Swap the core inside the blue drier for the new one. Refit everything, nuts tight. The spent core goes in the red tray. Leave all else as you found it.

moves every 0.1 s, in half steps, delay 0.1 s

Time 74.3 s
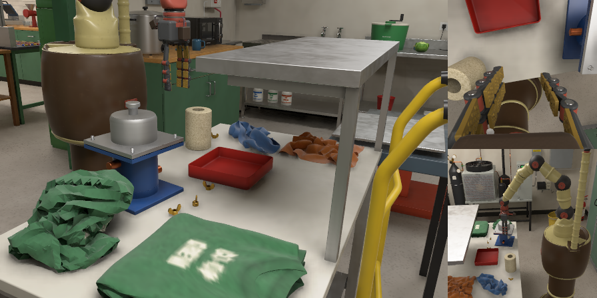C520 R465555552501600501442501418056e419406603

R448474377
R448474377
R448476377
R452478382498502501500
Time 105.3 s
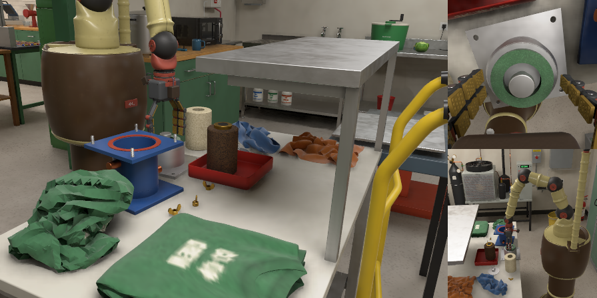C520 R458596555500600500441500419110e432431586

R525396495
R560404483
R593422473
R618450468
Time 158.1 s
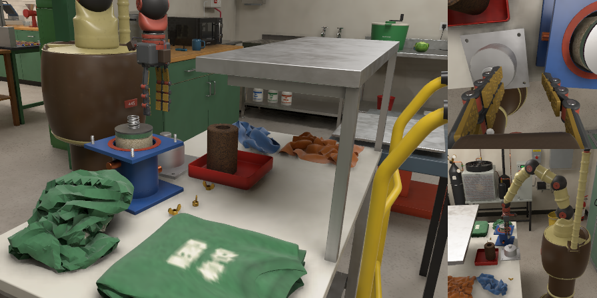C520 R453570537500600500450499413059e419416589

R518556582502492499500
R514544564
R508530544501496497500
R502514522
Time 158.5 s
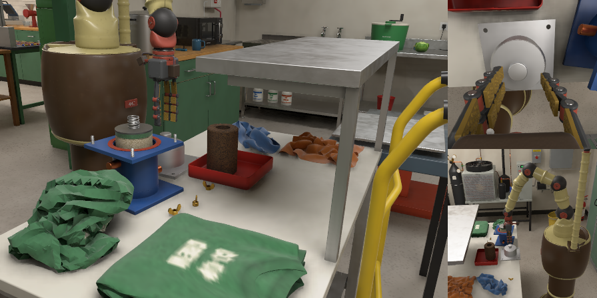C520 R457583555499600500455499411056e426420592

hold
hold
hold
hold
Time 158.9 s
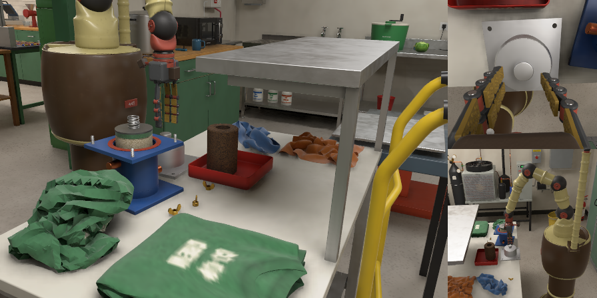C520 R457585556500600500456500410056e427421592

R500498500
hold
hold
hold
R499522498
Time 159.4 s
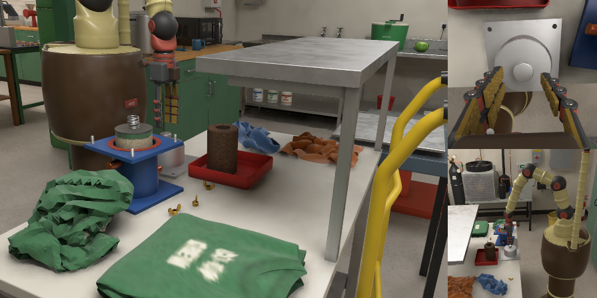C520 R458585556500600500456500410056e427421592

R500546496
R498556497
R499544498
R498524501
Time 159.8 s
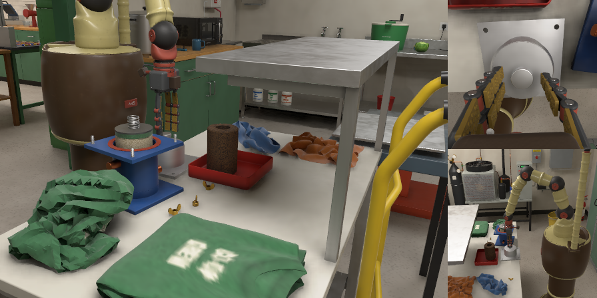C520 R458593555500600501456500410056e430428588

hold
hold
R497498502500500500460
R498500501500500500460
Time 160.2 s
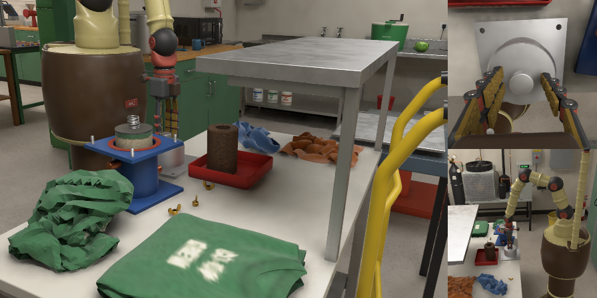C520 R458596555500600500456500410056e431430587

R500500500500500500460
hold
R498496501500500500460
R498496501500500500460
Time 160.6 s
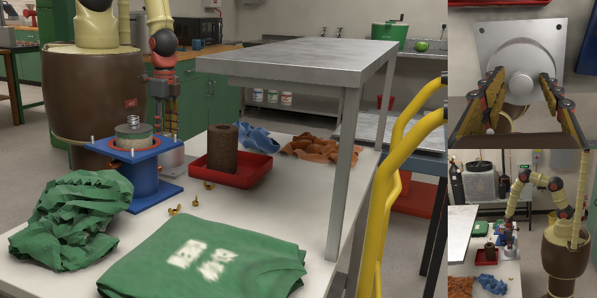C520 R458596555500600500456500410048e431430586

R498496501500500500460
R498498501
hold
hold
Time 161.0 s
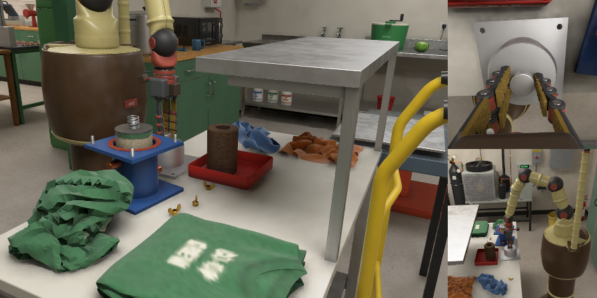C520 R458596555500600500455500410035e431430586

hold
hold
R498470501500502500500
R498438501500504500500
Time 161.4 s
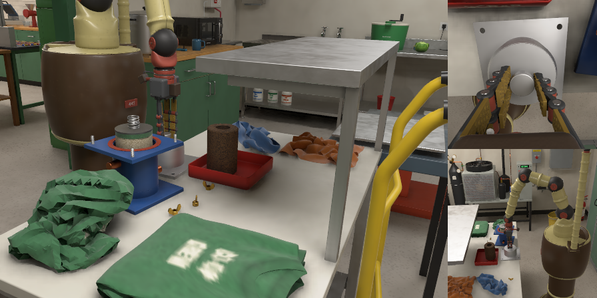C520 R457596555500600501455500411034e431430586

R500404500497508499500
R500382500497510499500
R499376498500512500500
R500380493500514500500
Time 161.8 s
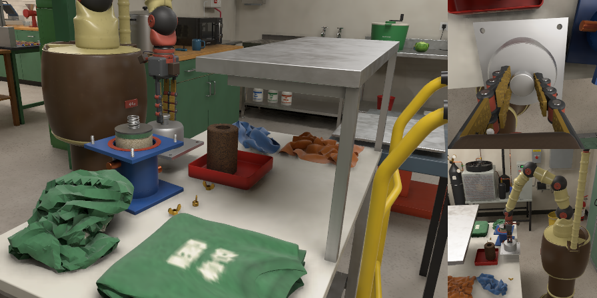C520 R457578555500600500450500413034e425419594

R497388483500514500500
R494390471500512500500
R491392457500508500500
R486400445498506501500
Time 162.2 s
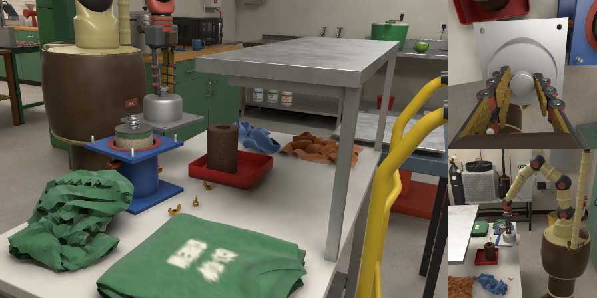C520 R457559552500600501443501418034e416407603

R485412435
R484424430
R486444441
R488460456
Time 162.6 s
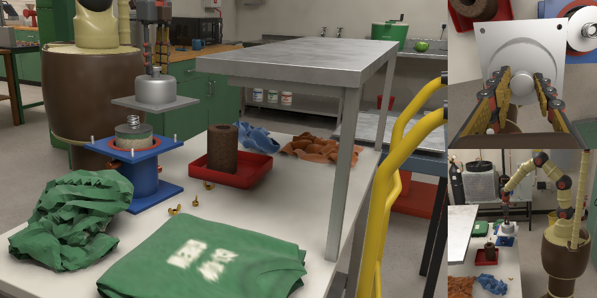C520 R453541538500600501441500419034e410402604

R494476478
hold
hold
hold
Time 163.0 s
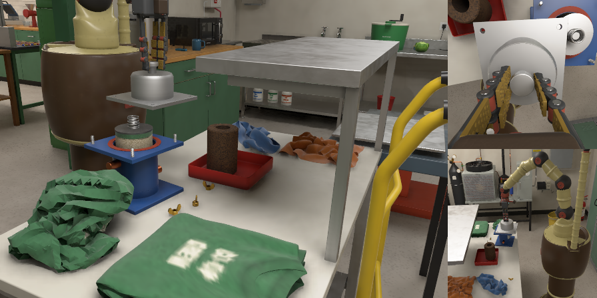C520 R453538534500600500441500419034e409401602

hold
R492490475
R485490444
R480490414
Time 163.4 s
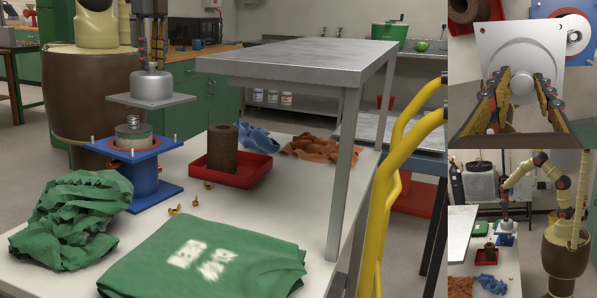C520 R452538530500600500441500419034e409402601

R477492402
R473492400
R476494408497502499500
R482506430
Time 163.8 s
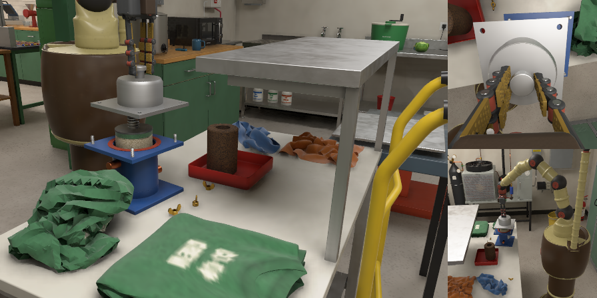C520 R447539510500600501441501419034e410408589

R488524456
R494542482
R499552498
R500546504
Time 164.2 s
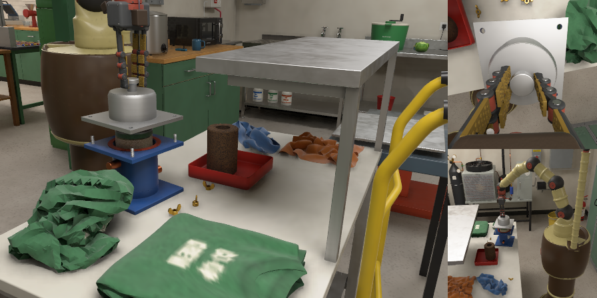C520 R445546501500600500440500420034e410414580

R500530504
R499518503
R499514505
R500504504
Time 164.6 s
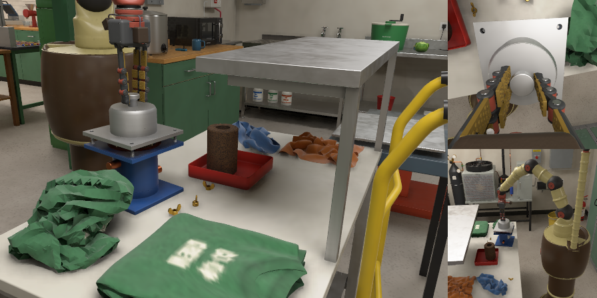C520 R445554501500600500440500420034e412419577

hold
hold
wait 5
R499490505
hold
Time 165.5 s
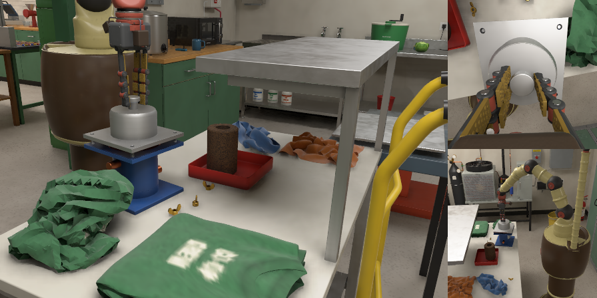C520 R445556501500600500440500420034e412419576

hold
hold
R499502503
R499520503500500500522
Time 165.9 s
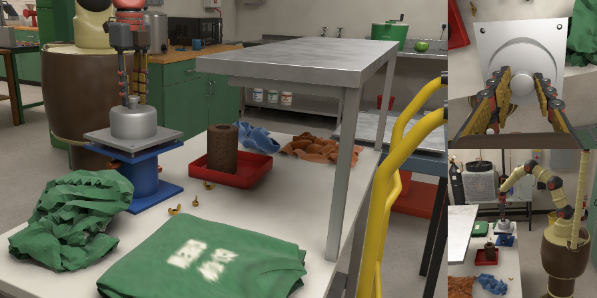C520 R445556501500600500440500420034e412419576

R499520503
hold
hold
hold
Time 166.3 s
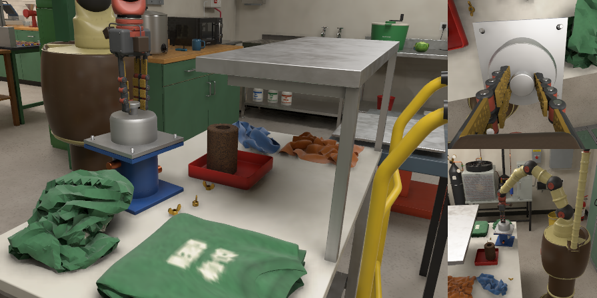C520 R445559501500600500440500420038e413421575

hold
hold
hold
hold
R500468504
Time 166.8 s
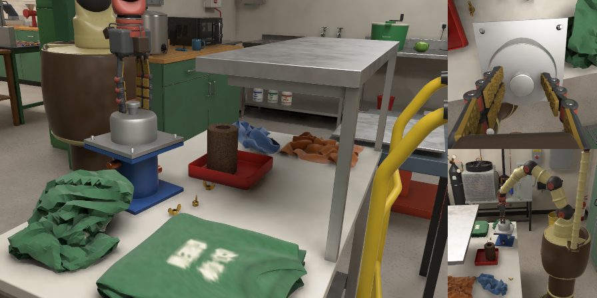C520 R445560501500600500440500420056e413422575

R502442503500502500472
R519438496500510500500
R539462491500520500500
R571502474500532500500
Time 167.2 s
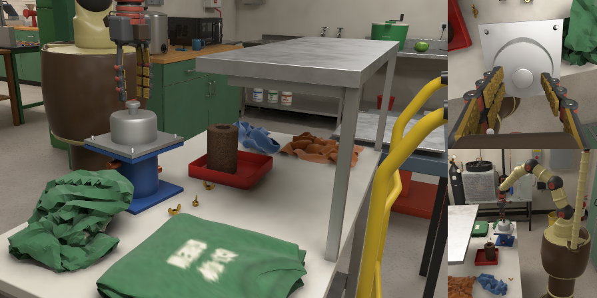C520 R446551501500600500438500422056e412418578

R594540466500542500500
R600572464500548500500
R591586469499550498500
R577598478497552499500
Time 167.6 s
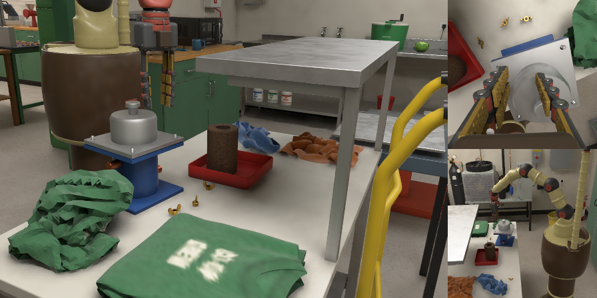C520 R464558494499600501419500442036e422429570

R567604479497552499500
R554616485497550499500
R543622486496550498500
R530620492496548498500
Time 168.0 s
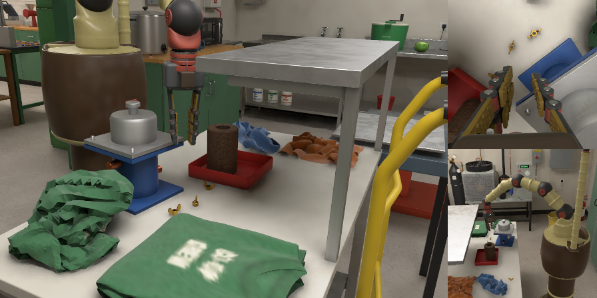C520 R479580489499600501403499475028e434450562

R519610496496544498500
R507586500496534498500
R501558502498522497500
R499526503499512498500
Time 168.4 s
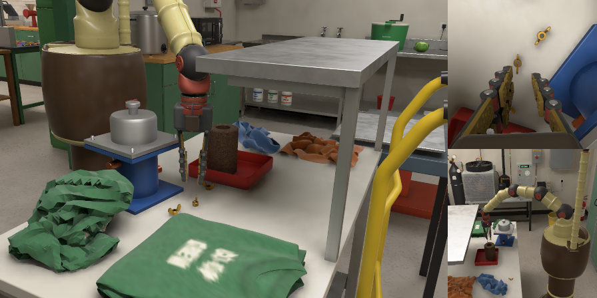C520 R483603488499600501400499505028e439468557

hold
R499496503497500499500
hold
hold
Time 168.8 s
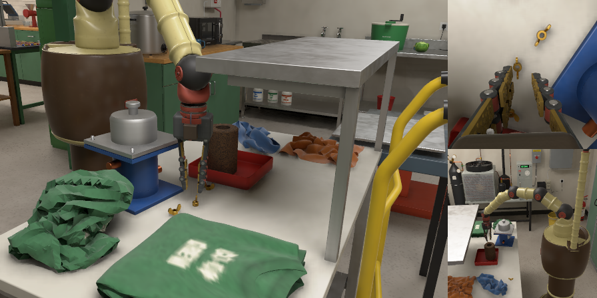C520 R484607487500600500401500511028e439471557

R508516493500504500500
R512536486500506500500
R508546490500506500500
R504536495
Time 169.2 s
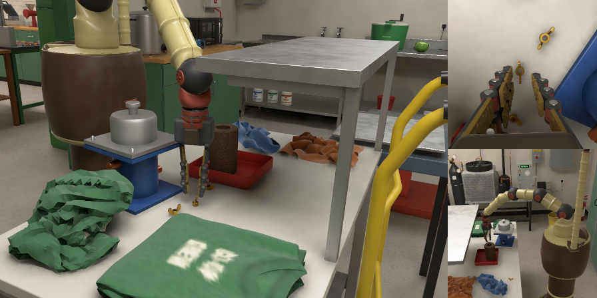C520 R484609486500600500401500512028e440476556

R499518503
hold
hold
R499496503500500500472
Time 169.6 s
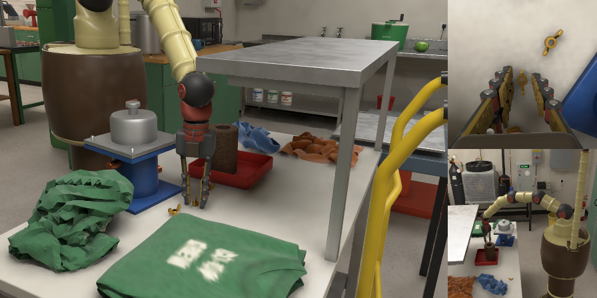C520 R485617485500600500401500514028e440481555

hold
hold
R499498503
hold
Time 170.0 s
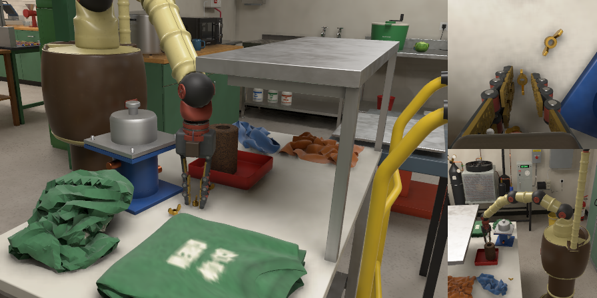C520 R485617485500600500401500514024e440482555

hold
hold
hold
hold
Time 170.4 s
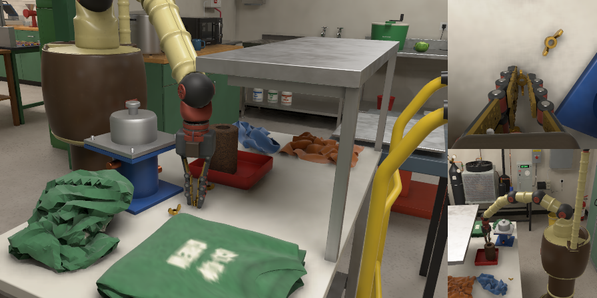C520 R485617485500600500401500514014e440482555

hold
R498466504500488500500
R498434504500472500500
R492398502499448498500
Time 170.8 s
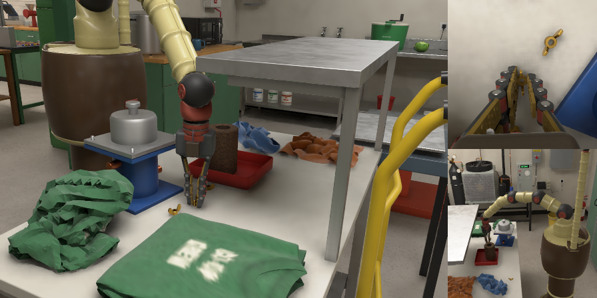C520 R485616485500600501401500511014e440480555

R483382507500426500500
R475370508500414500500
R467370510501412502500
R456376512503412501500
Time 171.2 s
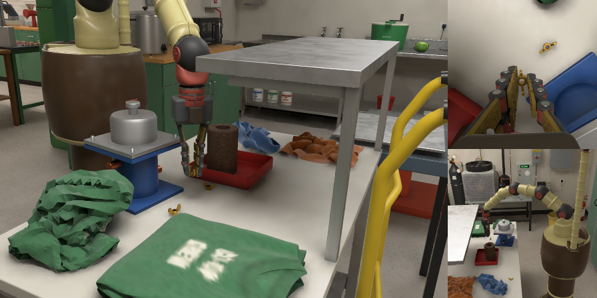C520 R482593486501600499407500464014e436460559

R447380513503410501500
R436386517501410502500
R426390520501410502500
R415398522501410502500
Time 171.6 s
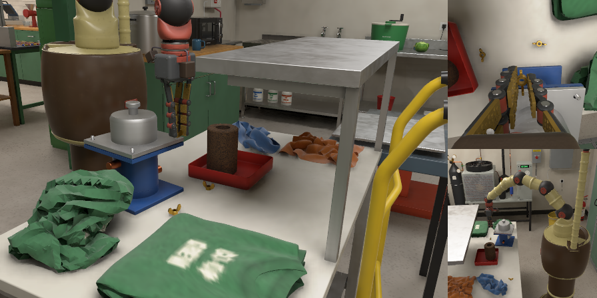C520 R474572488501600500440500420014e428439565

R408408524501410502500
R397422526501410502500
R389438528502410503500
R383462530502410503500
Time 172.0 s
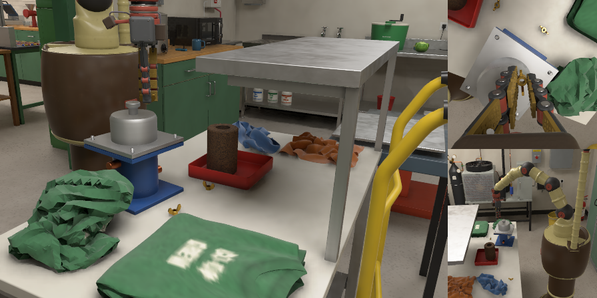C520 R453551493501600499508499400014e415422573

R381488531501410502500
R391526527501412502500
R409560523501416502500
R438582518501424502500
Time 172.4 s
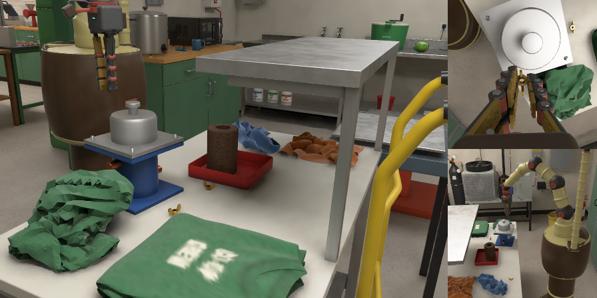C520 R429548498501600500566499425014e403415578

R465586511500432500500
R483568507498448501500
R493546504498464501500
R498520504497482499500
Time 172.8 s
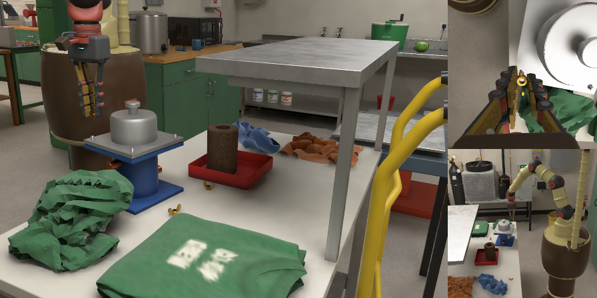C520 R420565500500600501594500465014e401422572

hold
hold
hold
R495512491
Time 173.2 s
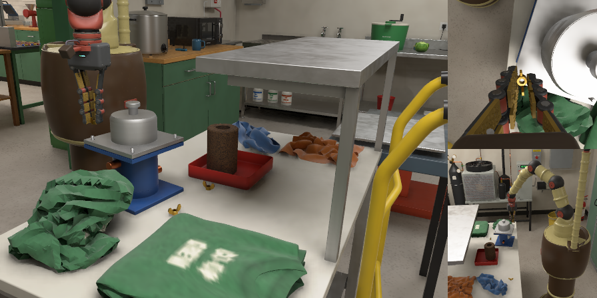C520 R420568500500600500596500472014e401423571

R493528481
R494530485
R497520495
R500510504
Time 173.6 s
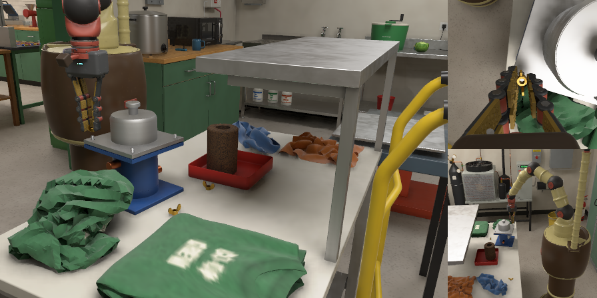C520 R419573497500600501596500472014e401427567

R500506507
R500504504
R498504501
R498504501
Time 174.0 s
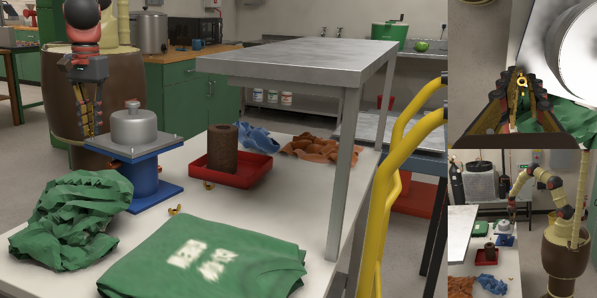C520 R419575497500600500596500472014e401428567

hold
hold
hold
R499498503
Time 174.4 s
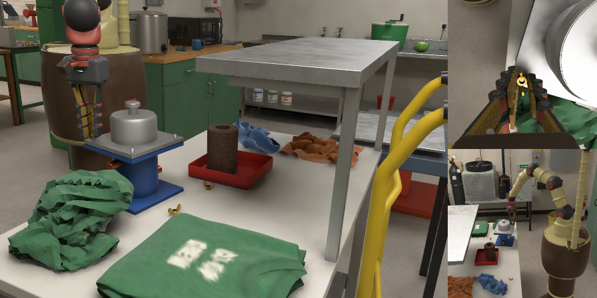C520 R419577497500600500596500472014e401429566

R499502503
R501502502
R499500503500506500500
R499500503500534500500
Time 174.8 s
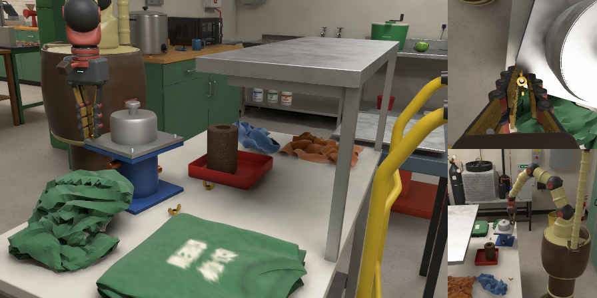C520 R419577497500600500596500472014e401429566

R499500503500568500500
R499500503501586502500
R499500503501590502500
R499500503500590500500
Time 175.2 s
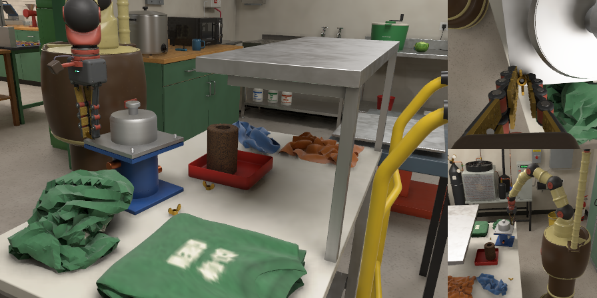C520 R419577497500600500573500431014e402430566

R499500503498584501525
R499500503498554501500
R499500503500522500500
hold
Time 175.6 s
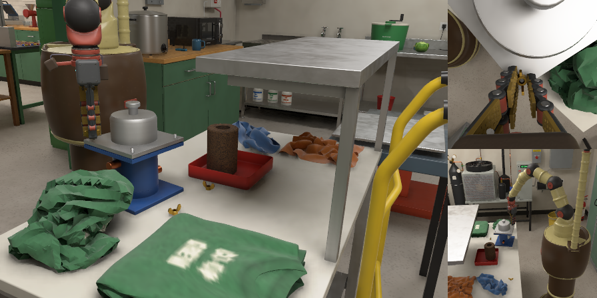C520 R419577497500600500533500406015e402430566

hold
hold
hold
hold
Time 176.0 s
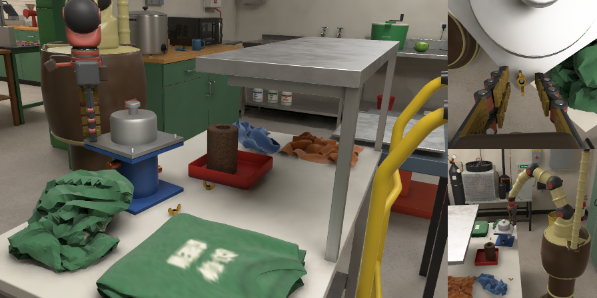C520 R419577497500600500532500405039e402430565

R495494503
R476484507
R456474512
R456476524
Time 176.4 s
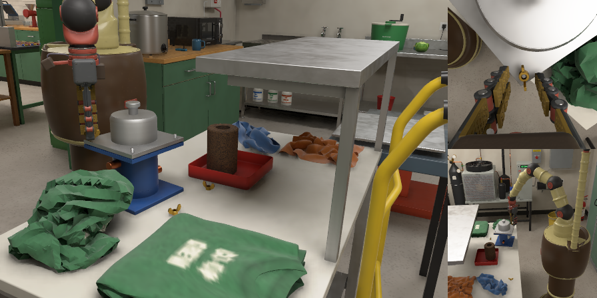C520 R416576497500600500533500405039e401429566

R473488537
R500496551
R521498560
R534494538
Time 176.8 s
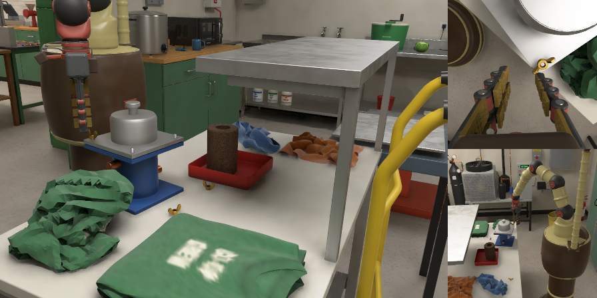C520 R412574504500600500532499405039e397424570

R537488504
R537474471
R530466461
R516494465
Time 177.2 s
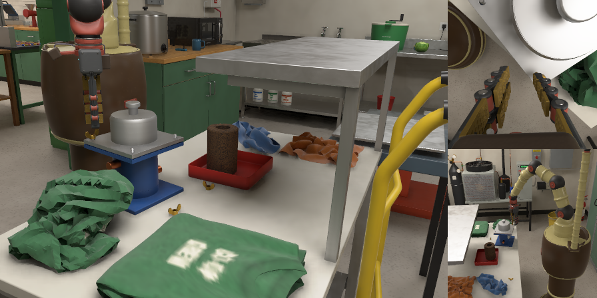C520 R419571504500600500532500405039e401423572

R496526474
R467526483
R446508490
R449496512
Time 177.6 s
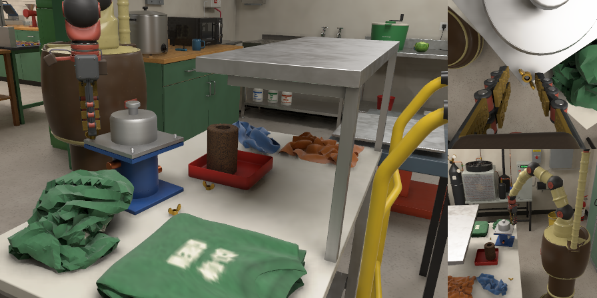C520 R417574498500600501533501405039e401427568

R469496534
R498496552
R521496560
R533494536
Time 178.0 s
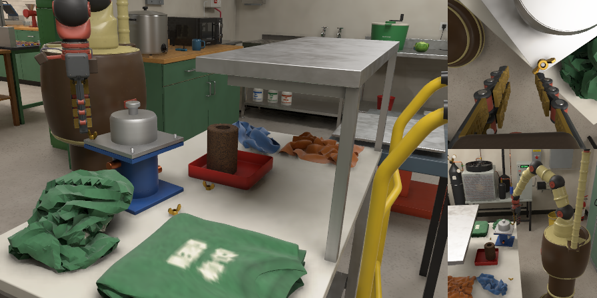C520 R412574505501600500532500405039e397424570

R536488502
R538474473
R532466460
R516492465
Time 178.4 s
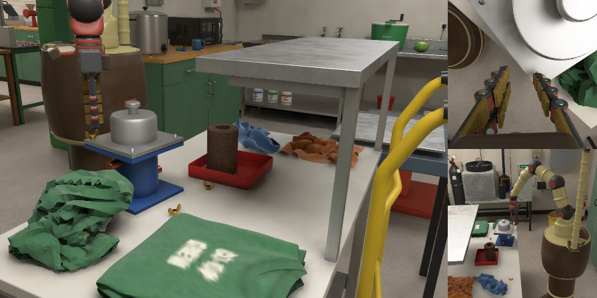C520 R420571504500600500532500405039e401423572

R496526477
R468528484
R446508490
R448494510
